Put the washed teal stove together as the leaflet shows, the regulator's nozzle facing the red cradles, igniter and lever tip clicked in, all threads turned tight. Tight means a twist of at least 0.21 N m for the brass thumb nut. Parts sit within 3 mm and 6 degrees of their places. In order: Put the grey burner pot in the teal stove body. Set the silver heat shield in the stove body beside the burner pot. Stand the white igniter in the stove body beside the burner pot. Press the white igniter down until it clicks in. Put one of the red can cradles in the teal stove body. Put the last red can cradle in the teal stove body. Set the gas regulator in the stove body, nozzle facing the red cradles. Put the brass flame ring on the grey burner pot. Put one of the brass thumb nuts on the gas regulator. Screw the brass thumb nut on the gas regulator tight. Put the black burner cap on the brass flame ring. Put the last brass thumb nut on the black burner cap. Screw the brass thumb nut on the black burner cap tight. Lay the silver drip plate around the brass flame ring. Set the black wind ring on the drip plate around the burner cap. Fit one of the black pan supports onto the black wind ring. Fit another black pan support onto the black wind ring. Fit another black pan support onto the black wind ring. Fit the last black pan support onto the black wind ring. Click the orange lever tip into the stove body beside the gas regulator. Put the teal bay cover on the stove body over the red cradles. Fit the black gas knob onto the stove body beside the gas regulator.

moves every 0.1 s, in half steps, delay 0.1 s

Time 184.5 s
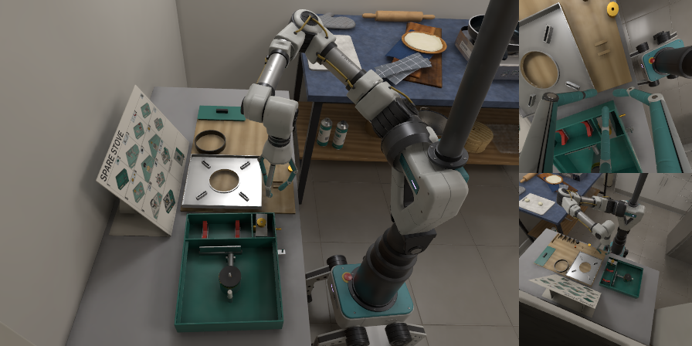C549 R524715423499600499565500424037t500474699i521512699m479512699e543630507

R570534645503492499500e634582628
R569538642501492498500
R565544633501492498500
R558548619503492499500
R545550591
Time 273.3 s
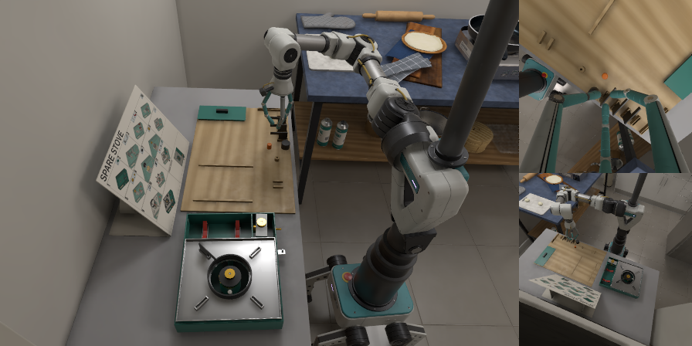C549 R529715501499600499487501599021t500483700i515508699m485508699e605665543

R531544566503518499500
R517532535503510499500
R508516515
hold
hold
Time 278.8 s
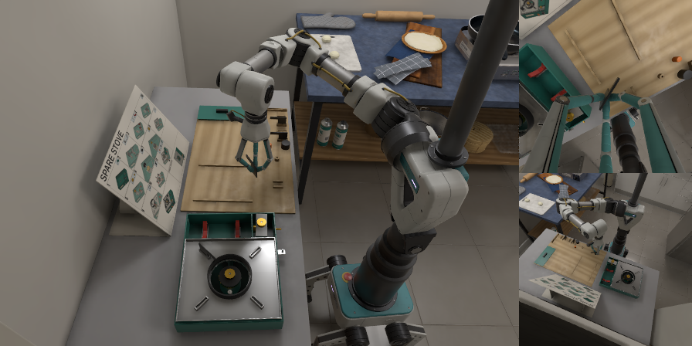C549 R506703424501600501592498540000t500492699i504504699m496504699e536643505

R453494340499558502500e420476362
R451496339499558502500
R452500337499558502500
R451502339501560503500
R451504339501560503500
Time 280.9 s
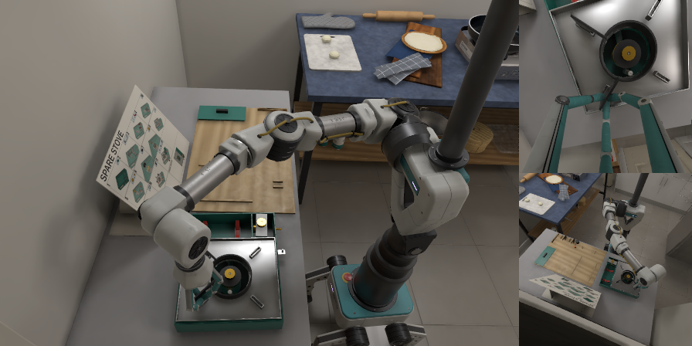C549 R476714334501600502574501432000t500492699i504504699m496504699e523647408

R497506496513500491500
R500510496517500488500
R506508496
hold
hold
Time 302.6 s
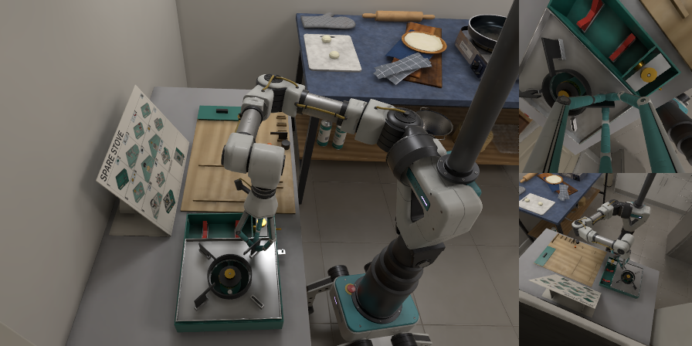C549 R509717372493598484596511527000t500495699i504502699m492505700e520661470

R498502495516500485500
R494504490522500482500
R494506488519498483500
hold
hold
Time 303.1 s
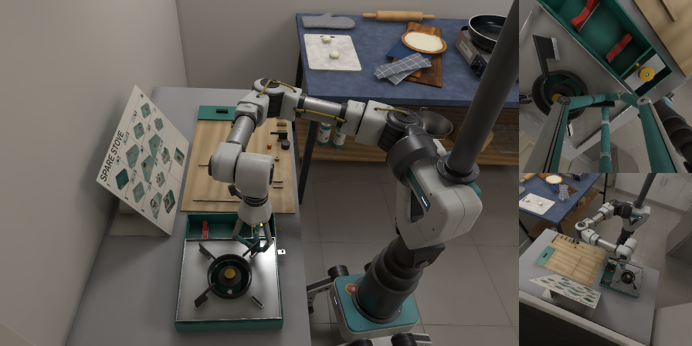C549 R509719372503600495596498528000t500495699i504502699m492504700e517661462

hold
hold
hold
hold
hold
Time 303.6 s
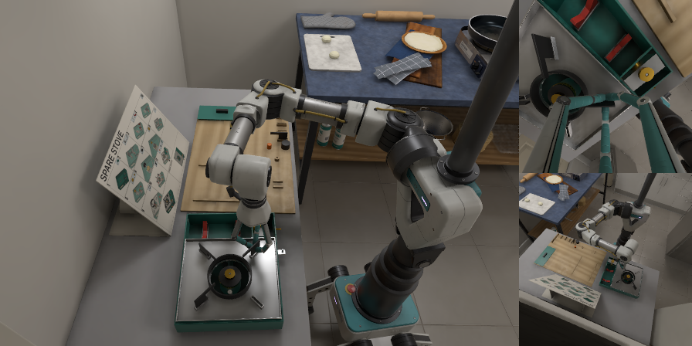C549 R509719372503600496596498529000t500495699i504502699m492504700e517660462

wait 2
R503506499
R503514499t500509497i488494495m515492494
R503514499t500503499i496498498m505497498
Rt500499500i501500500m499500500
Rt500499500i501501500m499501500
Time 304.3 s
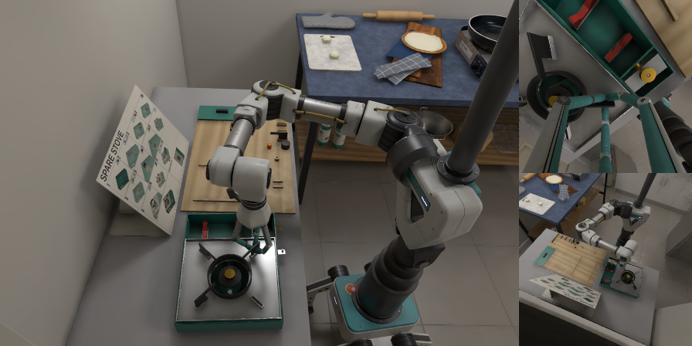C549 R509721372504600496596498529002t500493699i505502699m491505700e517662462

Rt500499500i501501500m499501500
Rt500498500i502501500m499501500
Rt500495500i505503500m496502500
R501498498t500494500i505504500m497502499
Ri504503500m499501499
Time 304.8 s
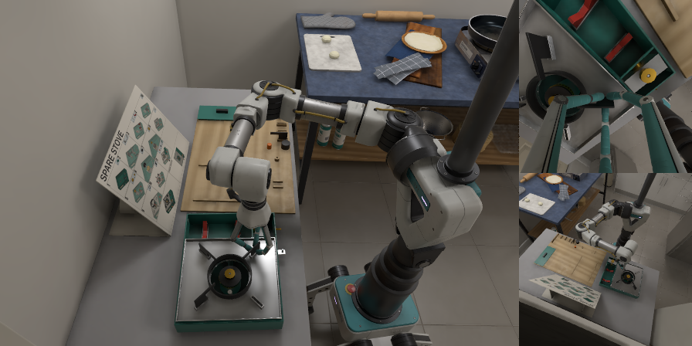C549 R509721372503600496596498529011t500489699i510505699m487507700e517662462

hold
Rm501500500
hold
hold
R503468499
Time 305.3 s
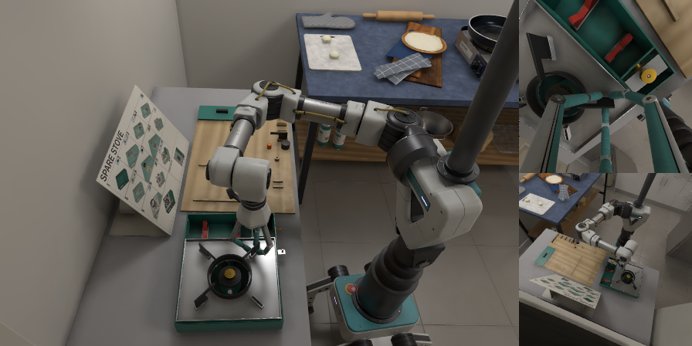C549 R509721372503600496596498529015t500486699i512507699m487507699e517662462

R505438504t500497500i503502500m498501500
R510416538
R522420579502496501500m498501500
R530440623502494501500
R535462650502492501500
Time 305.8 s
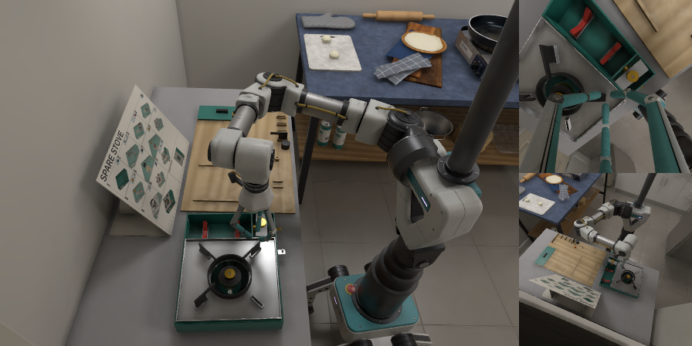C549 R511708382503600496595499530021t500483699i515509699m485509699e520656471

R536480661502492501500
R537490662502492501500e592510646
R537496662504492502500e603512641
R538500660504492502500e616510633
R537504658504490500500e625514627
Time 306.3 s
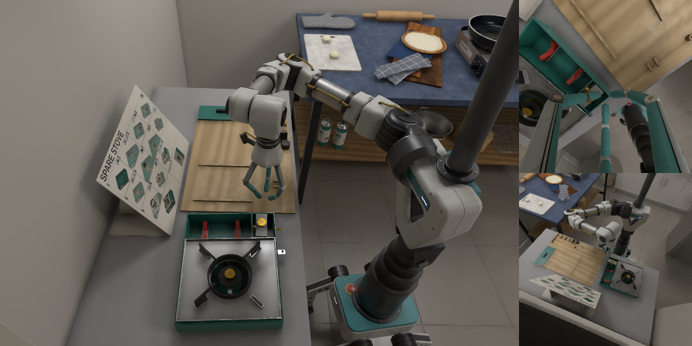C549 R517706412501600496594500535021t500483699i515509699m485509699e534657494

R537508658503490499500
R537510660503490499500
R537512662504492502500
R538514665504492502500
R537516662504492502500
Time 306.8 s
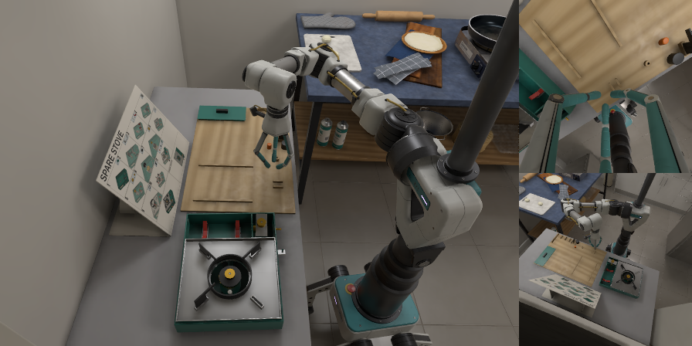C549 R524708444501600498591500541021t500483699i515509699m485509699e562660518

R538518660504492502500
R537522658504492502500
R536526657504492502500
R535530654503492499500e649506518
R534534647503492499500
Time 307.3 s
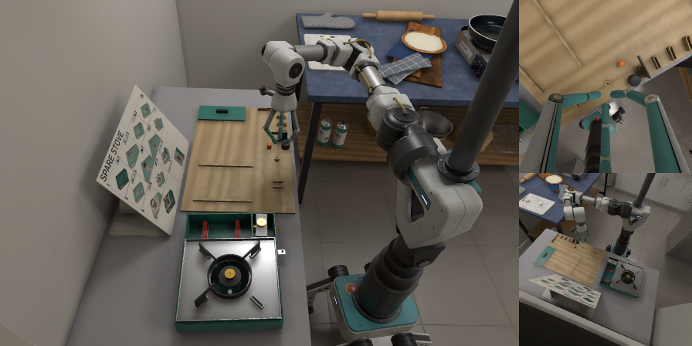C549 R530713477500600499589501546021t500483699i515509699m485509699e596662530

R532540633502492501500
R525544605
R520544574504496502500
R511530541
hold
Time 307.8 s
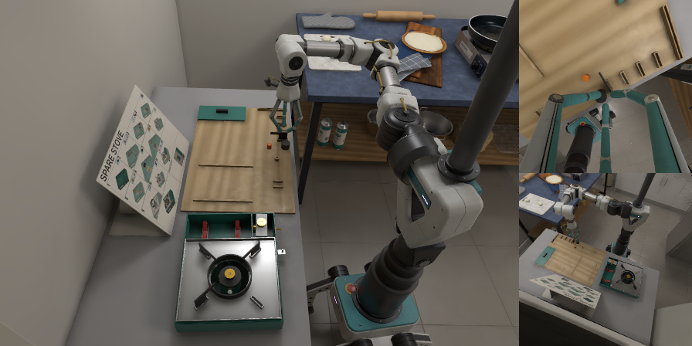C549 R536722501500600500587500550021t500483699i515509699m485509699e619662530

hold
hold
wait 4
R500496496
hold
hold
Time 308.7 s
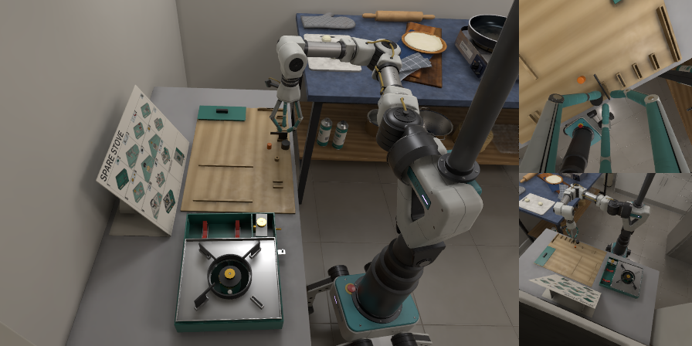C549 R536723502500600500587500550021t500483699i515509699m485509699e620662530

hold
hold
R503520499
R503542499498498499500
R503558499e509504500
R502558501e509504500
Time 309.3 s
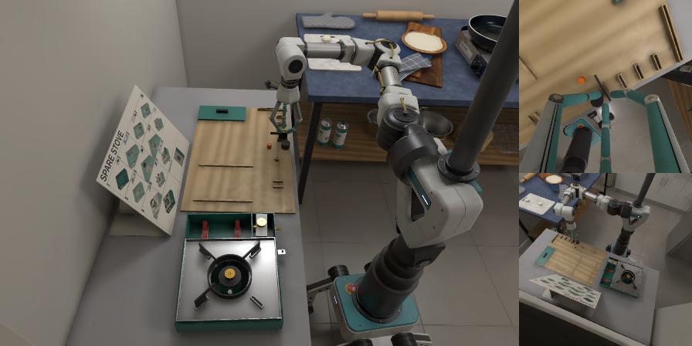C549 R536727502500600500587500550021t500483699i515509699m485509699e620662530

R503540499e504506500
R503520499
hold
Rt500502500i498499500m502499500
Rt500504500i496498500m504498500
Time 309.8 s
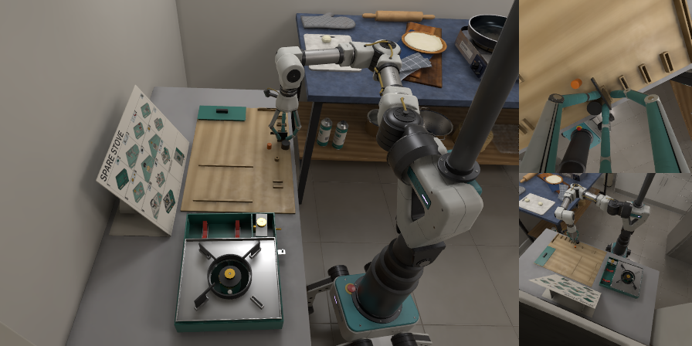C549 R536733502500600500586500550021t500483699i515509699m485509699e620662530

Rm504498500
Rt500504500i496498500m504498500
Rt500504500i496498500m504498500
Rt500504500i496498500m504497500
Rt500504500i496498500m504497500
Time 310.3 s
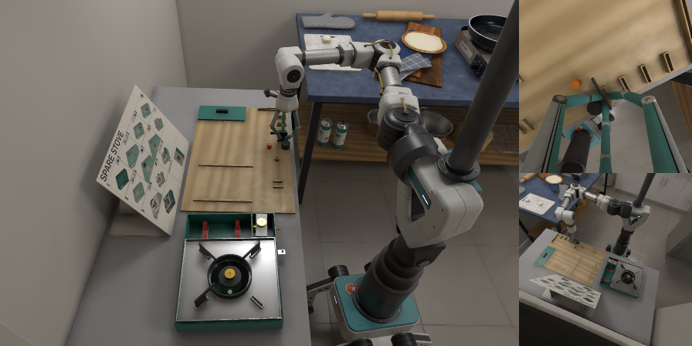C549 R536734502500600500586500550009t500489699i510506699m491506699e620662530

Rt500504500i501500500m504498500
Rt500499500i501500500m505498500
Rt500502499i494496498m504498498
Rt500507497i488493495m510495495
Rt500510496i486492494m511494494
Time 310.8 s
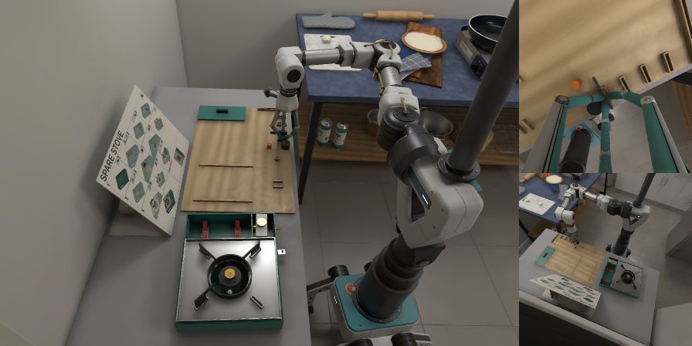C549 R536733502500600500586500550003t500492699i510505700m495502700e620662530

Rt500509497m512495495
R501492498i487492495
R501486498i486492495m512494495
R501476498
R504466497t500509497i486492494
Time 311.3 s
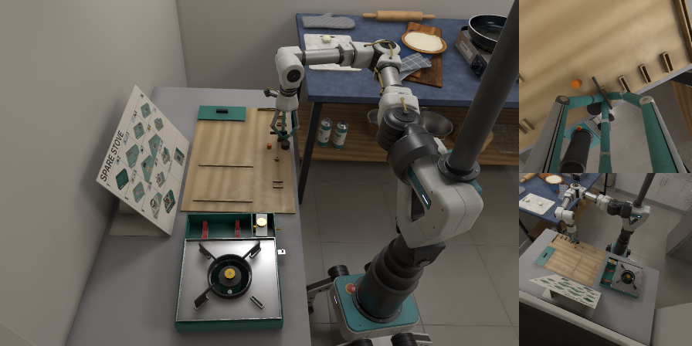C549 R536733502500600500586500550001t500494698i508504699m496501699e620662530

R504462497i485492493m513494494
R504460497
Rt500510496i485491493
R501482498m514493493
Ri484491493
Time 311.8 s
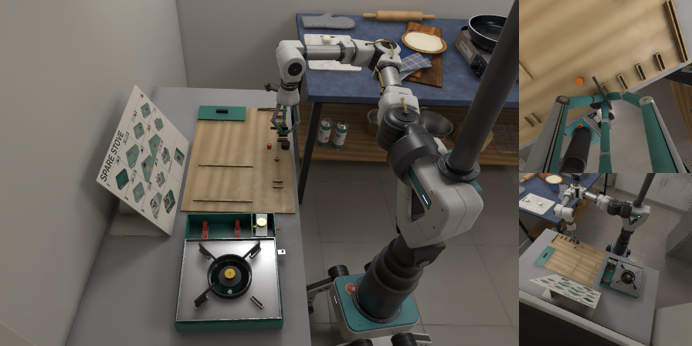C549 R536727502500600500586500550000t500494698i508505699m495501699e620662530

hold
Ri484490493m515493493
Rt500511496
R503484490500502500500i483490492m516492493
R500460478502504501500
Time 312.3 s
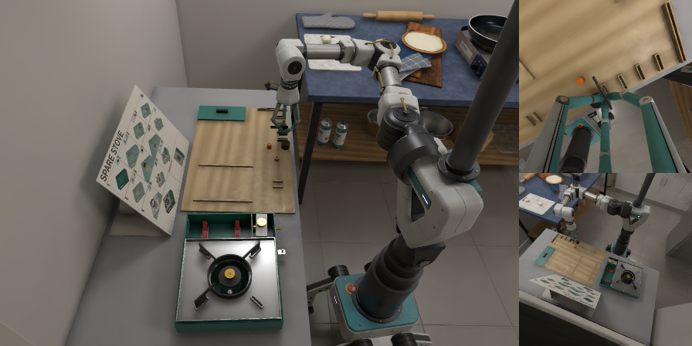C549 R536726502500600500586500550000t500494698i508504699m496501698e620662530

R494438448502506501500
R489426413502510501500
R485430379503514499500
R481438360503516499500
R479450350503518499500
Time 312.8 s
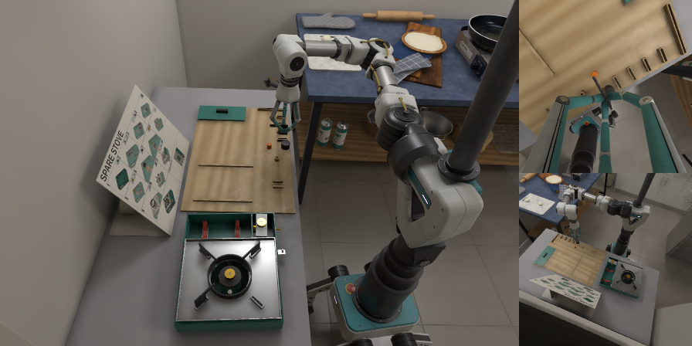C549 R534716491500600500589500546000t500494698i508504699m496501698e611661531

R480458344501518498500
R480466342501520498500
R480472342501520498500e339496456
R480476344503520499500
R480478342503520499500
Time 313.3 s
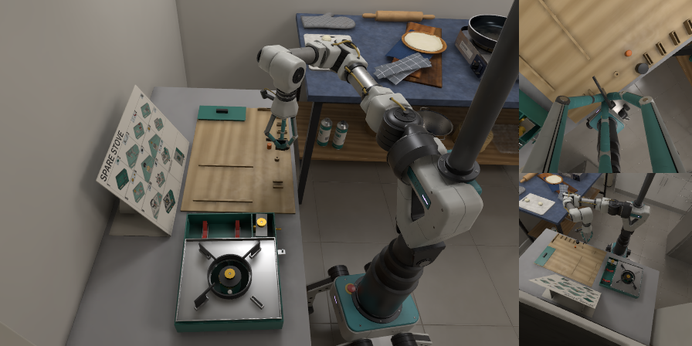C549 R529708460501600502594499534000t500494698i508504699m496501698e579661526

R480480338502520501500
R478484334502520501500e348476396
R478486334502520501500e364462390
R479488337502520501500e381446383
R481490340502520501500e398440380
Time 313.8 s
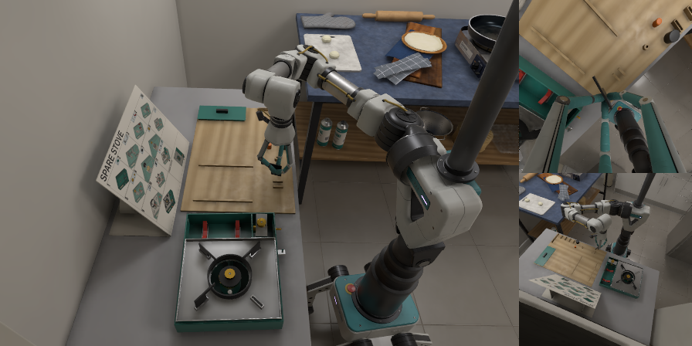C549 R524704425502600504598498520000t500494698i508504699m496501698e541654501

R482492343502520501500e409446374
R480496344502520501500
R479498341500518500500
R480500339500518500500
R480504338502520501500
